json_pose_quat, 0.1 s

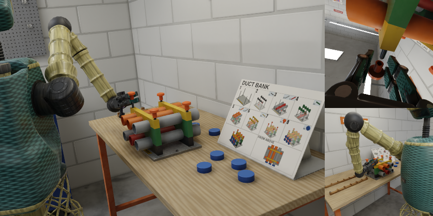R 312 -444 211, -77 -56 29, 59 -81 1, 36. Base. Camera -1107 -723 526, 96 9 -25, 7 -99 -10
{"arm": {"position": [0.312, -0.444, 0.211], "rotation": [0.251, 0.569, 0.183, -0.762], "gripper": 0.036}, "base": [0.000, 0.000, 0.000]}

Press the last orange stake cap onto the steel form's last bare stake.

{"arm": {"position": [0.312, -0.444, 0.204], "rotation": [0.249, 0.569, 0.182, -0.762], "gripper": 0.027}}
